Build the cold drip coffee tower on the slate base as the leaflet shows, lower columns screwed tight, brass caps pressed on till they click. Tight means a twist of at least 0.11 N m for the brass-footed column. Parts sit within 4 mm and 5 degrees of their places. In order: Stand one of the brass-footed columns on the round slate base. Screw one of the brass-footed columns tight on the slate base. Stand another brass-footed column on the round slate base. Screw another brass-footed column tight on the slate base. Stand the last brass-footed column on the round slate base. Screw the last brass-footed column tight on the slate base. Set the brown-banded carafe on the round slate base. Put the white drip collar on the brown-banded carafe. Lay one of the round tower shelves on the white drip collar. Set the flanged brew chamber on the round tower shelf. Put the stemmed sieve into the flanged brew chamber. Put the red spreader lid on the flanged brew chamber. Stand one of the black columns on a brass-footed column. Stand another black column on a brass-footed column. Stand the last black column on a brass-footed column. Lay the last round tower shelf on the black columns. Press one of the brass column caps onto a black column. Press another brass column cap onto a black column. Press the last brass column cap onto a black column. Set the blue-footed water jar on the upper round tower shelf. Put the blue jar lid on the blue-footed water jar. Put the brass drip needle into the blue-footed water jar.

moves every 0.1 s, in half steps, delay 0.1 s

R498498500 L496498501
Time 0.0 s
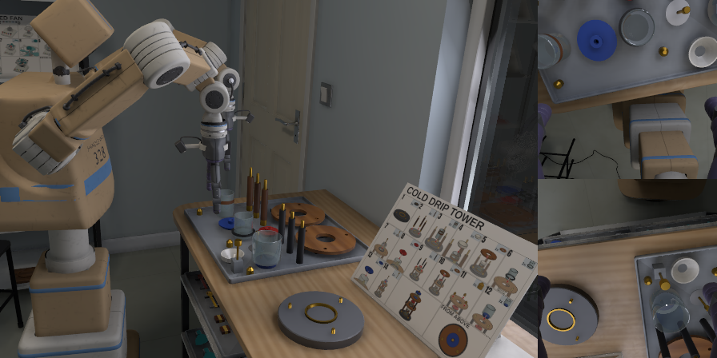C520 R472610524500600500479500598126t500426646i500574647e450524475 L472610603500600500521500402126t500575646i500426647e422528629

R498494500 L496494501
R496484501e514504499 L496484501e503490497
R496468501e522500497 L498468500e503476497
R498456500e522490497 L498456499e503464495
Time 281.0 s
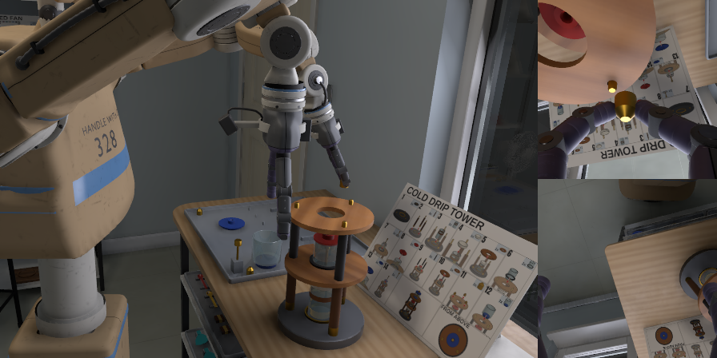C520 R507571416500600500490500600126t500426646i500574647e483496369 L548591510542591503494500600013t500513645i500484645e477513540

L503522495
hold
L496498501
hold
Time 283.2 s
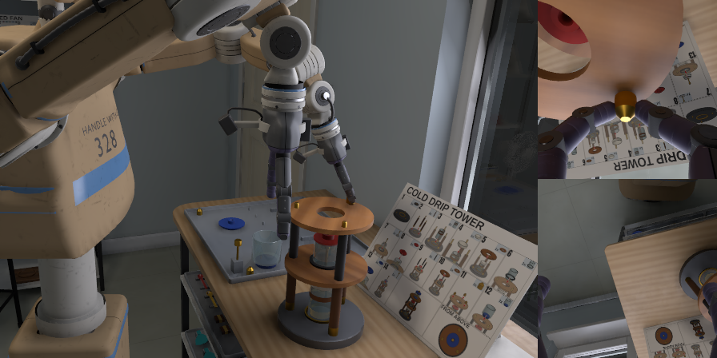C520 R507571416500600500490500600126t500426646i500574647e483496369 L550600508542591499499501600013t500513645i500484645e479519539

L496508501
L496512501
L496514501
L494518501
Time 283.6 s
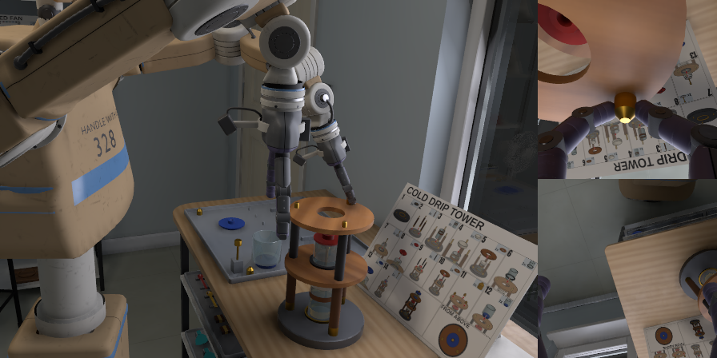C520 R506571416500600500490500600126t500426646i500574647e483496369 L551600508543590499499502600012t500513644i500484645e479520540

L494522501
L494524501
L496496501500500502500
L496494501
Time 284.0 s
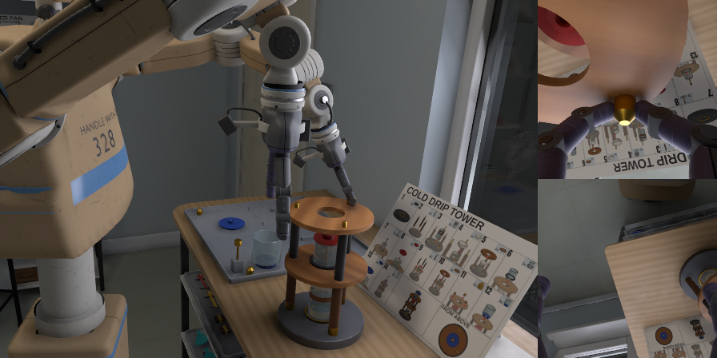C520 R506571416500600500490500600126t500426646i500574647e483496369 L550601508543590499499501600012t500512644i500484645e479521540

hold
hold
hold
hold
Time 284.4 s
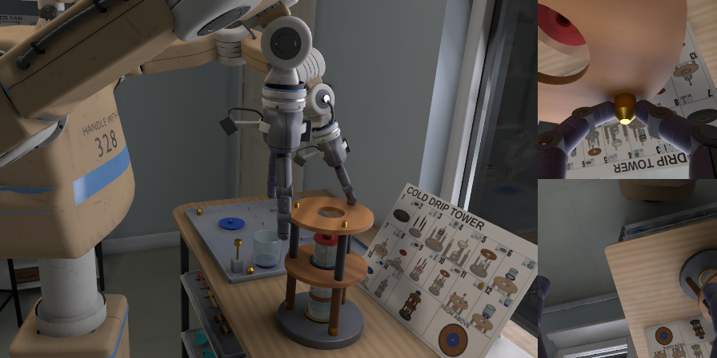C520 R507571416500600500490500600126t500426646i500574647e483496369 L551601508542591499499501600013t500513644i500484645e479520539

hold
L496494501
L494490501
hold
hold
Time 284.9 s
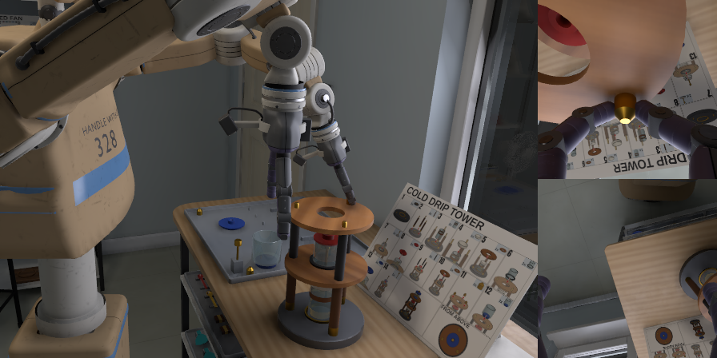C520 R507571416500600500490500600126t500426646i500574647e483496369 L550600508542591499499501600013t500513644i500484645e479520540

hold
L498498499t500487495i500520492
Lt500499500i500501500
Lt500502500i500498500
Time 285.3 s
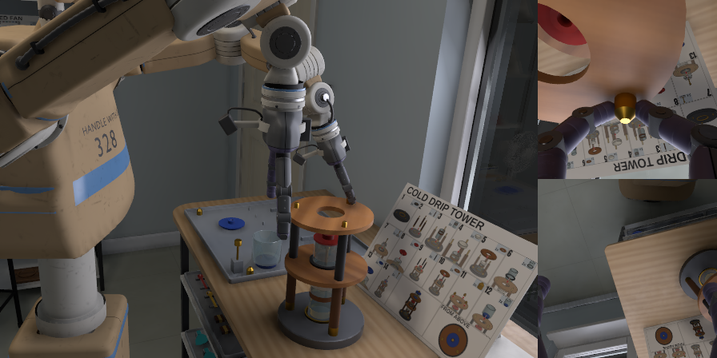C520 R507571416500600500490500600126t500426646i500574647e483496369 L550600508542591499499501600014t500514645i500484646e479520540

Lt500503499i500497499
Li500498499
L496498501500500502500
L496498501t500502500
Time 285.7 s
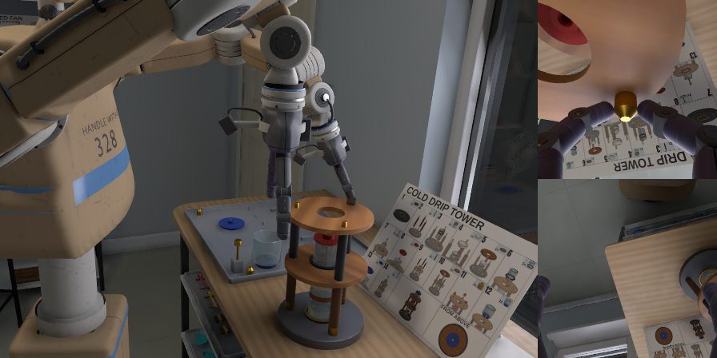C520 R507571416500600500490500600126t500426646i500574647e483496369 L550600508542591499499501600020t500517644i500480645e479520540

Lt500503501i500499501
L494494501t500507501i500496501
L491474504500496500500t500506501
L482456510500486500500t500502501i500499501
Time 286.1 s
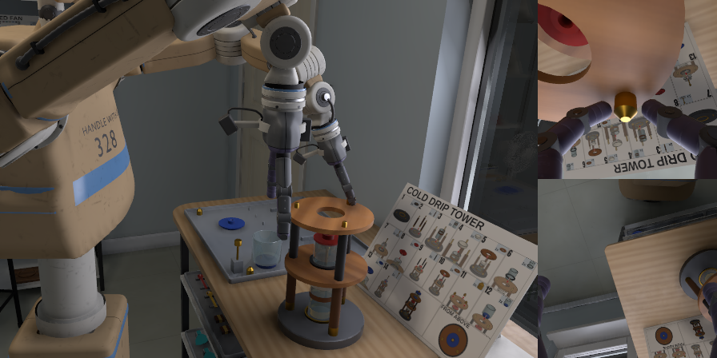C520 R507571416500600500490500600126t500426646i500574647e483496369 L550600508541591499499501600027t500522645i500478646e479520539

L462458521500466502500
L442476532499446504500i500501500
L426500542499430506500e495482497
L419516550499422506500e495472487
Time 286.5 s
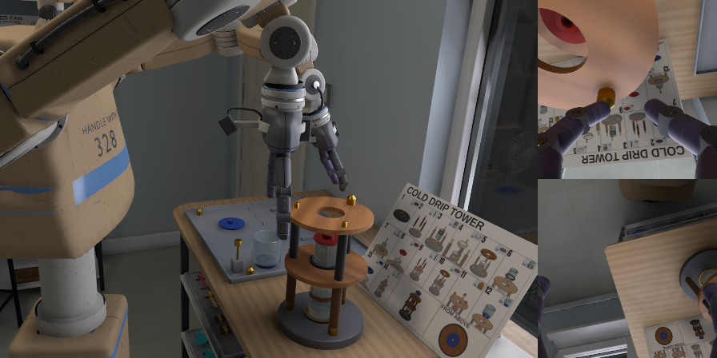C520 R506571416500600500490500600126t500426646i500574647e483496369 L542593513539592510472502596028t500522646i500478647e477516541

L416524553499418506500e494468483
L418530552497420507500e497482488
L425546546497428505500e502500491
L432562541499436504500e507522496
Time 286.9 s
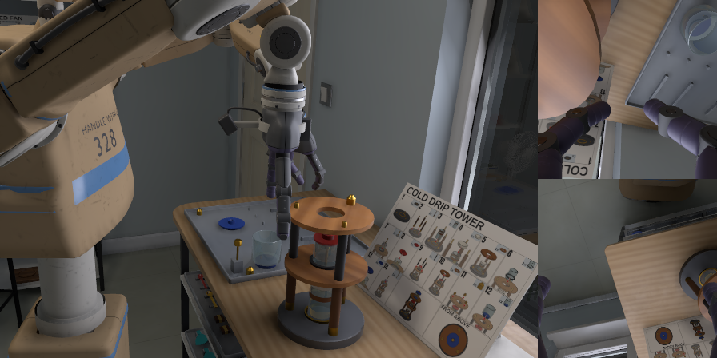C520 R506571416500600500490500600126t500426646i500574647e483496369 L525599524525593526425501566028t500522646i500478646e476510540

L439574539499440504500e513544503
L441580538497444503500e513556513
L443584536496444501500
L441586537496444501500
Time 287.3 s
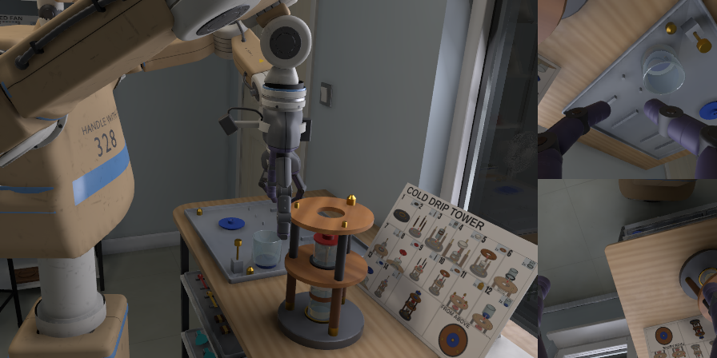C520 R507571416500600500490500600126t500426646i500574647e483496369 L513615532511594532405501530028t500522646i500478646e478517542

L441584537496444501500
L443584536498446500500
L447586535498450500500
L454588531498456499500
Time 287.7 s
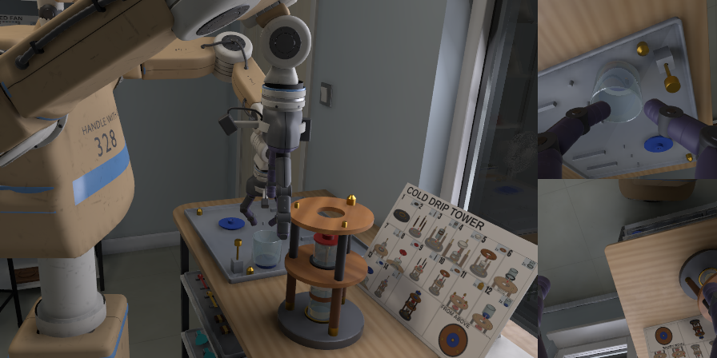C520 R507571416500600500490500600126t500426646i500574647e483496369 L501633539497595532400500491028t500522646i500478646e478531547

L466596520498470499500e487586515
L481596508498484499500e489592498
L489584505500494500500e488584491
L496560501e490560486
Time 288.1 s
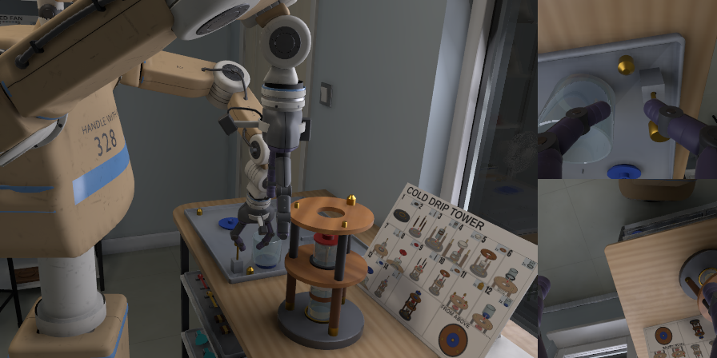C520 R507571417500600500490500600126t500426646i500574647e483496369 L495653543491595530404500471028t500522646i500478646e476548550

L498530499e494534491
hold
hold
hold
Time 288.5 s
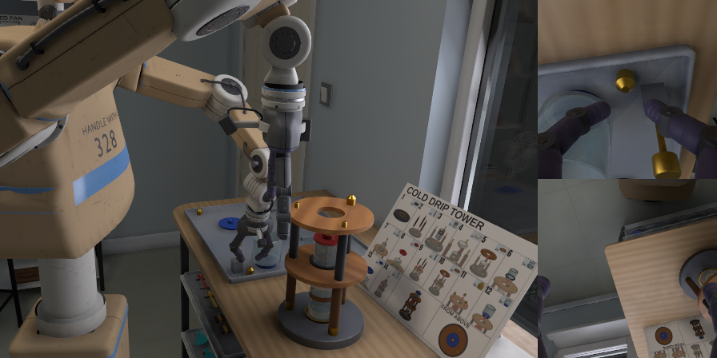C520 R507571416500600500490500600126t500426646i500574647e483496369 L495659543491595530404500471028t500522646i500478646e474556549

L498498499
hold
L498508499
L500522498
L498534499e494534483
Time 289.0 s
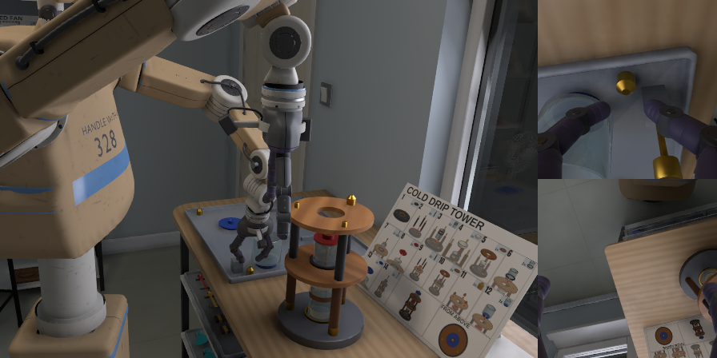C520 R507571416500600500490500600126t500426646i500574647e483496369 L495661543491595530404500472028t500522646i500478646e474556549

L498534500e492536483
L498526499t500495500i500505500
L498512499
Lt500495500
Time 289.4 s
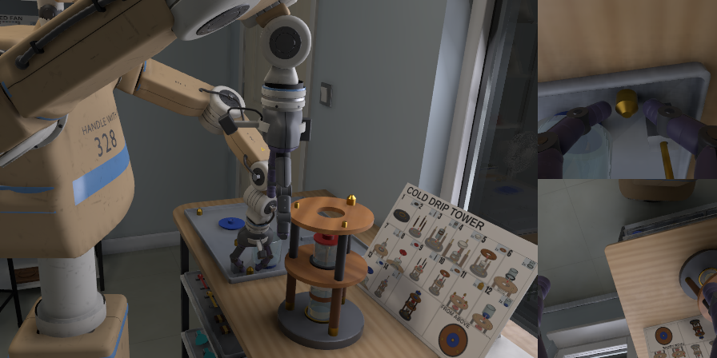C520 R507571416500600500490500600126t500426646i500574647e483496369 L496668543491595530404500471023t500520646i500480647e473562546

Lt500495500i500505500
Lt500495500i500505500
Lt500499500i500502500
Lt500490495i500516493
L498482500t500480490i500530484
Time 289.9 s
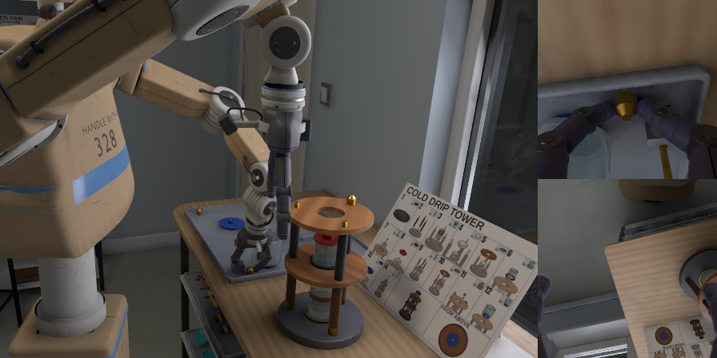C520 R507571416500600500490500600126t500426646i500574647e483496369 L495668543491595530404500472017t500516647i500483647e473563546

L498454500t500474485i500538476
L498422500i500537478
L498398499t500474486i500537478
L502386491500506500500t500475487e511426522
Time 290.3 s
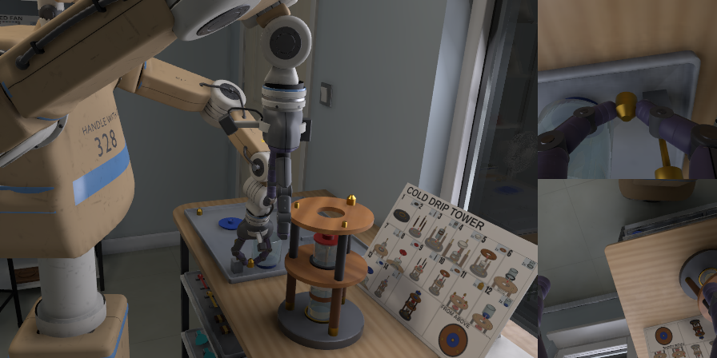C520 R507571416500600500490500600126t500426646i500574647e483496369 L496660543492595530404500472013t500514645i500485646e473557550

L511384479500516500500e522406497
L520390464500530502500e526394471
L528396452501542504500e523398458
L536396442500550502500e517404449
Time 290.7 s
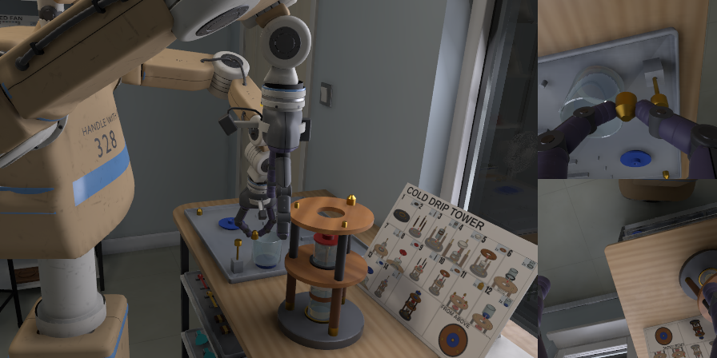C520 R506571417500600500490500600126t500426646i500574647e483496369 L498637539496595530402501483013t500514645i500485646e476539552

L535402440502552501500e510414446
L536402442500552502500e502412446
L536404442500552502500e494414448
L537404440500554500500e489424453
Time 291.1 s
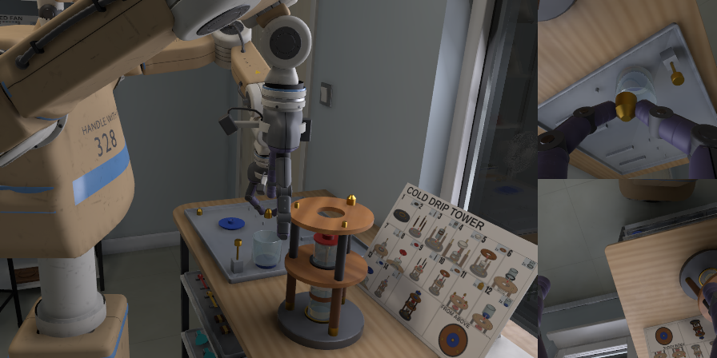C520 R507571416500600500490500600126t500426646i500574647e483496369 L506617528506595530402500519013t500514645i500485646e478520542

L541408437500556500500e486436458
L546418432500562500500
L552432422500572500500
L554450415500578500500
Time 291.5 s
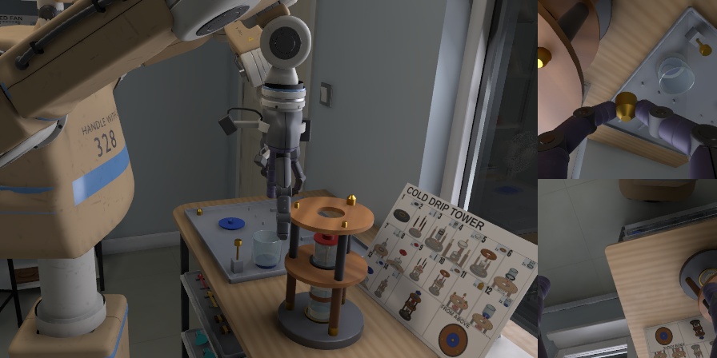C520 R506571416500600500490500600126t500426646i500574647e483496369 L515599514518595526417500556013t500514645i500485646e475506534

L559464410500584500500
L561474410500584500500
L565480409500588498500
L563486411498586499500
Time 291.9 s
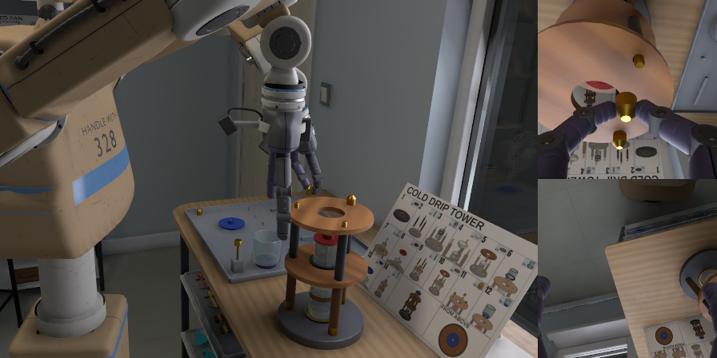C520 R507571416500600500490500600126t500426646i500574647e483496369 L530591494529595510468499595013t500514645i500485646e475503522

L558490416498580499500
L546504434500564498500
L527526459500540498500
L510532483498518499500
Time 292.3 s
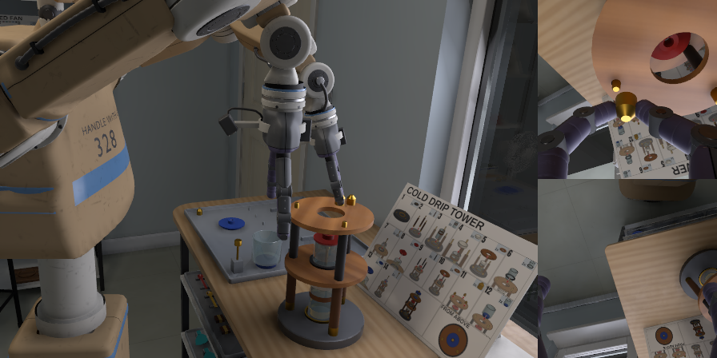C520 R507571416500600500490500600126t500426646i500574647e483496369 L541590479530595496515500599013t500514645i500485646e476507514

hold
L499502504500502498500
hold
hold
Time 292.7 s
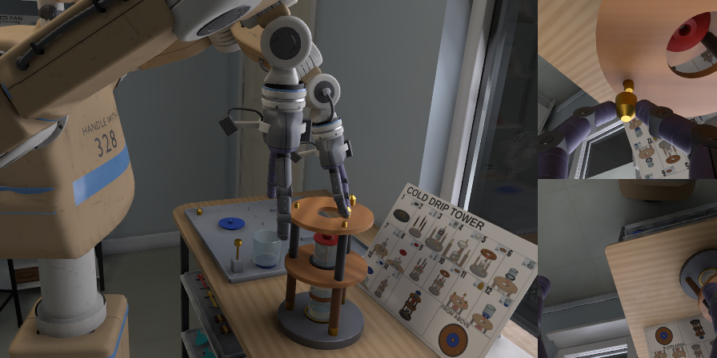C520 R507571416500600500490500600126t500426646i500574647e483496369 L543594476530595493523500597013t500514645i500485646e477510513

L497500503
L497506505496500501500
L496508507
L496508507
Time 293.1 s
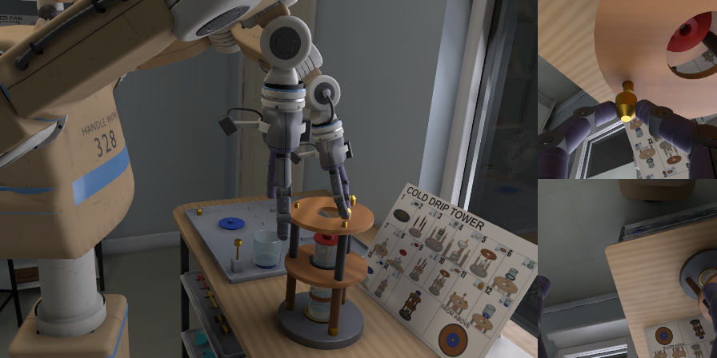C520 R507571416500600500490500600126t500426646i500574647e483496369 L543595476530595492523501597013t500514645i500485646e477511513

L495508505
L497508503
L496508501
L496508501e505520505
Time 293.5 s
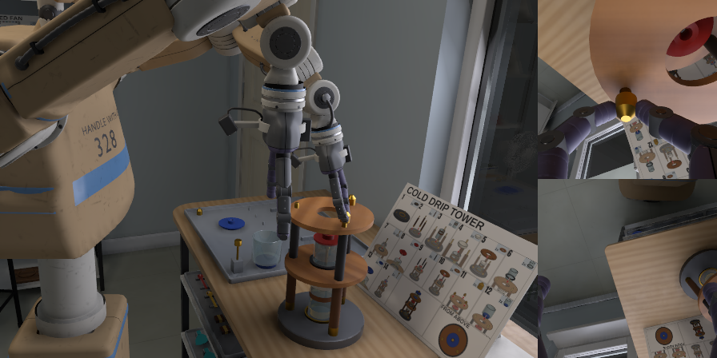C520 R507571416500600500490500600126t500426646i500574647e483496369 L543598477529595491523502597013t500514645i500485646e478512514

L496510501
L497510503
L497508503
L497508503
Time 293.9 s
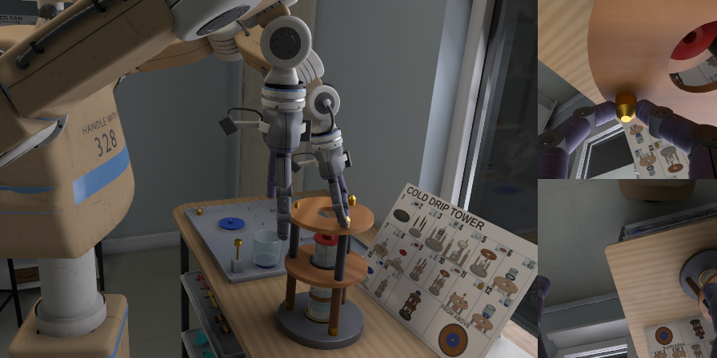C520 R507571416500600500490500600126t500426646i500574647e483496369 L543600477530595491524502597013t500514645i500485646e479515515

L495512503
L495516503
L497520503
L497522503
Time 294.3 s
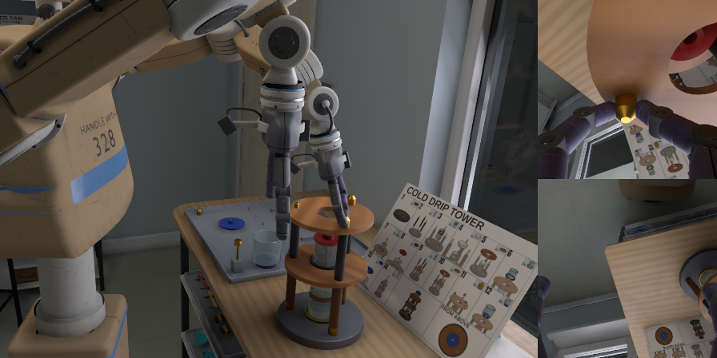C520 R506571416500600500490500600126t500426646i500574647e483496369 L543600477530595491523502597012t500514645i500485645e479515515

L497498503500500500500
hold
hold
hold
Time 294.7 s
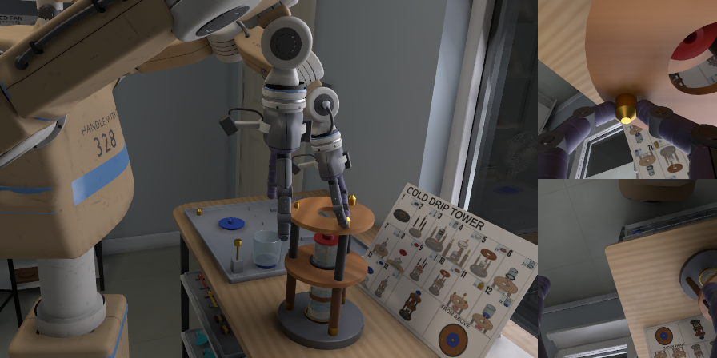C520 R507572416499600500490500600126t500426646i500574647e483496369 L543601477530595491523502597013t500514645i500485646e479516515

hold
hold
L494494501
L494490501
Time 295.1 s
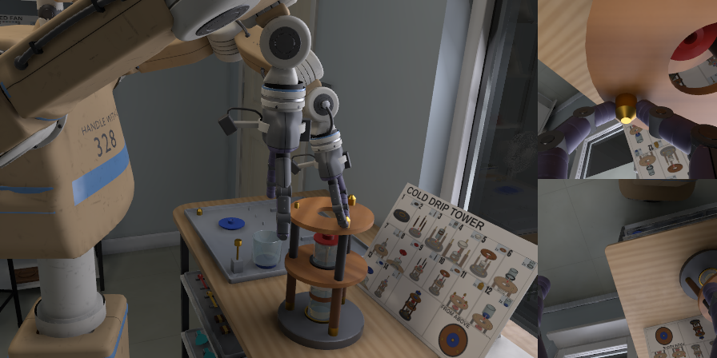C520 R507571416500600500490500600126t500426646i500574647e483496369 L543600477530595491523502597013t500514645i500485646e479515515

hold
hold
hold
L496496501t500486494i500520491
L496498501t500499500i500501500
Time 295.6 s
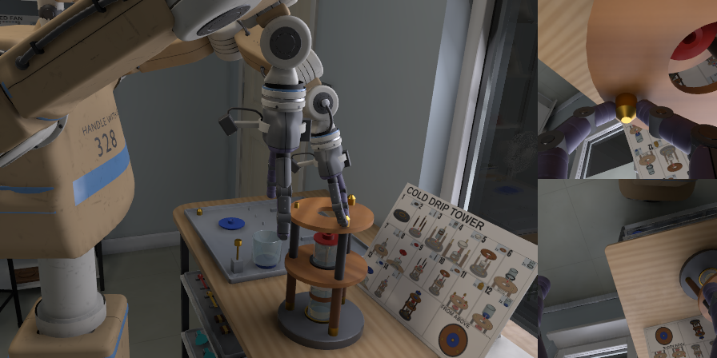C520 R507571416500600500490500600126t500426646i500574647e483496369 L543600477530595491523502597013t500514645i500485646e479515515

Lt500502500i500498500
Lt500504500i500496500
hold
hold
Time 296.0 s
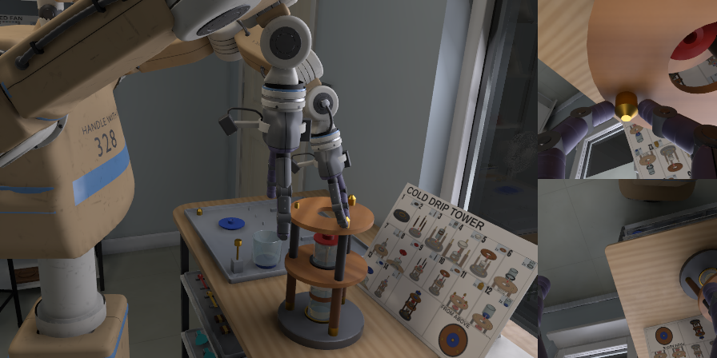C520 R507571416500600500490500600126t500426646i500574647e483496369 L543600477530595491523502597020t500518645i500481646e479515515

L497498503t500502500
Lt500503500i500499500
L497484503t500506500i500496500
L495456505500498502500
L489442515500496500500
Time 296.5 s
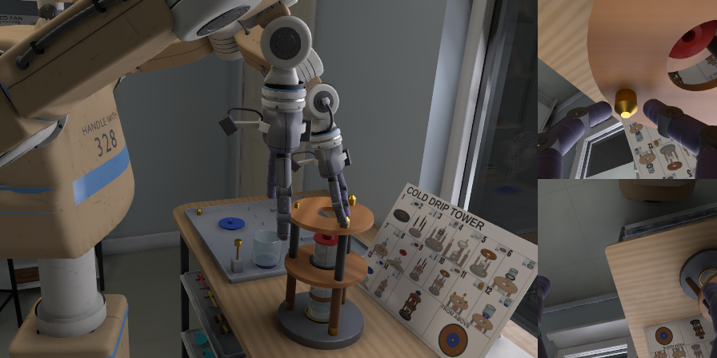C520 R507571416500600500490500600126t500426646i500574647e483496369 L543598477530595491523502597028t500523646i500478646e479514515

L480450527500492500500
L467470551500484500500
L452488577500474500500
L444502593500468500500e488482587
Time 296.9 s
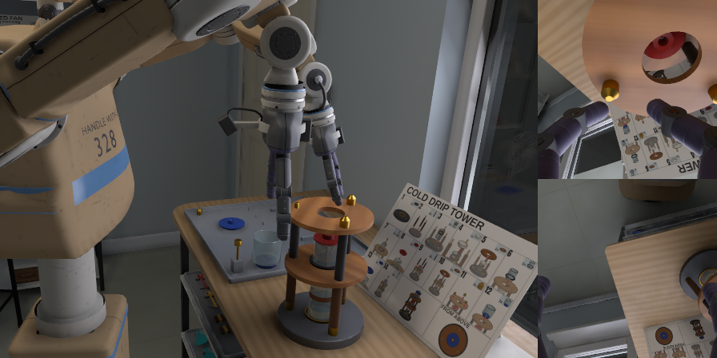C520 R507571416500600500490500600126t500426646i500574647e483496369 L538590484531595494515501599032t500525646i500476646e477507522

L440508602500466500500e482484589
L438510605500466500500
L438514603500466500500
L439518601502466500500
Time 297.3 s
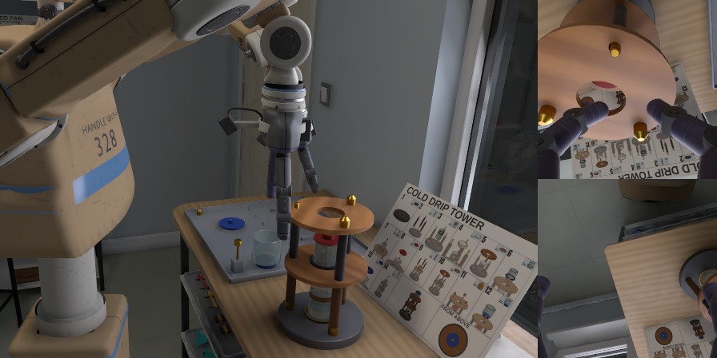C520 R507571416500600500490500600126t500426646i500574647e483496369 L527591505533594501491502600032t500525646i500476646e473503541

L439524601502466500500
L440530596502466500500e474510564
L442536594502466500500e474514557
L444540593502468500500e474522555
